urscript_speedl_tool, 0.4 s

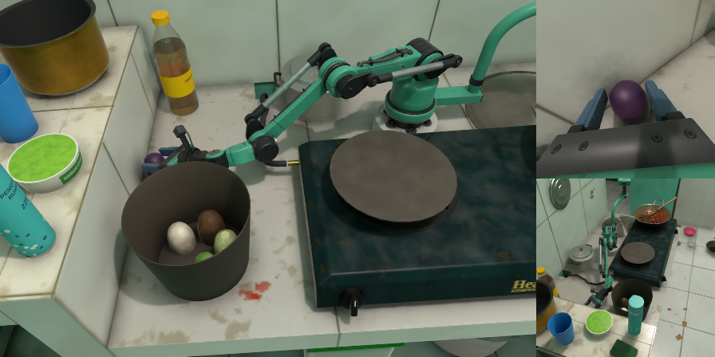R -289 655 635, -85 34 40, 46 12 88, 51. Camera 1309, -4 76 65, 100 6 0

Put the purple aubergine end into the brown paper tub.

speedl(in_tool([-0.001, 0.001, -0.005, 0.00, 0.00, 0.00]), a=5)
rq_move(101)
